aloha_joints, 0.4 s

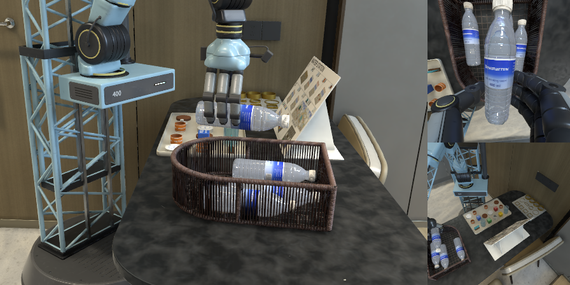R joints -7 24 -26 108 14 50 41, 652 -150 230, 0 0 -100, 39 -92 0, 49, tips 0 -38 175, 30 35 178, 0 35 178, -30 35 178. Torso joints 439. Base. Camera 1237 -1046 523, -54 78 -33, 82 58 2
[-0.122, 0.427, -0.462, 1.885, 0.241, 0.881, 0.716, 0.32, 0.000, -0.038, 0.175, 0.030, 0.035, 0.178, 0.000, 0.035, 0.178, -0.030, 0.035, 0.178, 0.439, 0.000, 0.000, 0.000]

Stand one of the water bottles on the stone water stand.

[-0.123, 0.424, -0.461, 1.888, 0.242, 0.878, 0.716, 0.23, 0.000, -0.014, 0.168, 0.030, 0.022, 0.175, 0.000, 0.021, 0.175, -0.030, 0.021, 0.175, 0.439, -0.011, 0.000, 0.086]
